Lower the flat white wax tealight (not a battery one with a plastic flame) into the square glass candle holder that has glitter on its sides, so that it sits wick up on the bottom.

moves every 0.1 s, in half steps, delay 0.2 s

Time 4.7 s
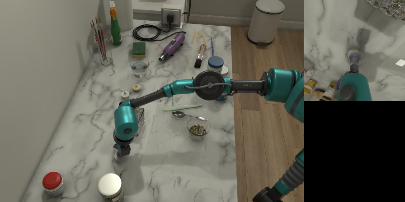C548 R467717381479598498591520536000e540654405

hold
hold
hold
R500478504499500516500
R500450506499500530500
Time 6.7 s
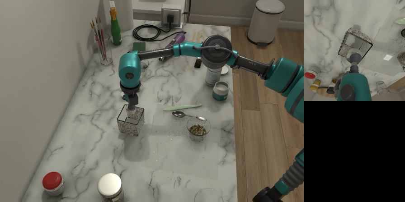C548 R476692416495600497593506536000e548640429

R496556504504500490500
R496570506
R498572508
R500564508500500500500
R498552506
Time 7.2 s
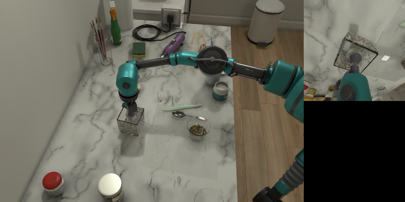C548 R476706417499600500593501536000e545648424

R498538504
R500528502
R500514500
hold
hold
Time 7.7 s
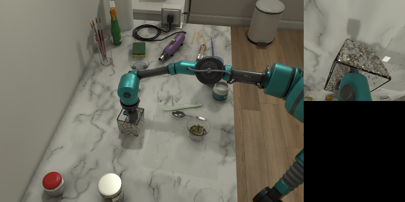C548 R475715418499600499593501536000e544653422

R502508502500500498530
hold
hold
hold
R500502500
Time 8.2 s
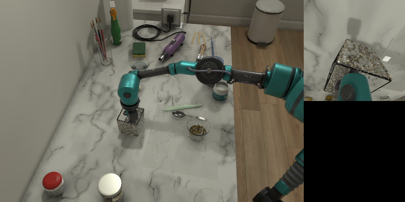C548 R475716418499600499593501536040e544654422

hold
R500494498
R500478498
R500454496
R502428492
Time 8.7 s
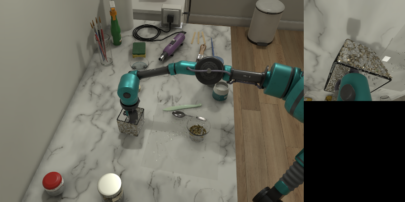C548 R475715418499600499593501536040e544653422

R506412490502500504500
R514406493502502510500e528438547
R524414495503502520500
R532432495505500528500
R540446493505500534500
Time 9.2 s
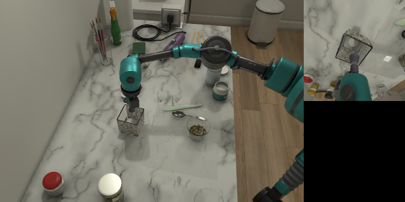C548 R478691416490600501593509536040e550637433

R540450493505500536500
R540452493505498536500
R538454493505498534500
R532458495505500530500
R522468497505502522500
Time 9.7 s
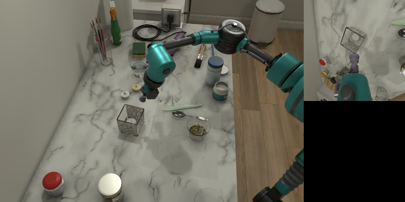C548 R489678414460592504586535537040e563640451

R514480499503500514500
hold
hold
hold
hold
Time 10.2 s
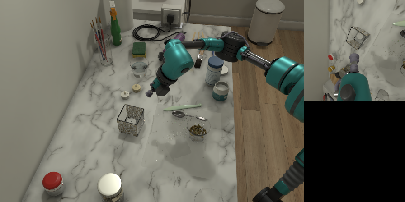C548 R493672414447584507580547538040e567654456

hold
hold
hold
hold
hold
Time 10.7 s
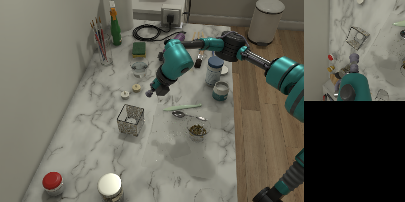C548 R493672414447585507580547538040e567654456

hold
hold
hold
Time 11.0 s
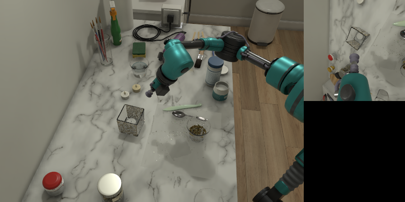C548 R493672414447585507580547538040e567654456

hold
hold
hold
hold
hold
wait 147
done
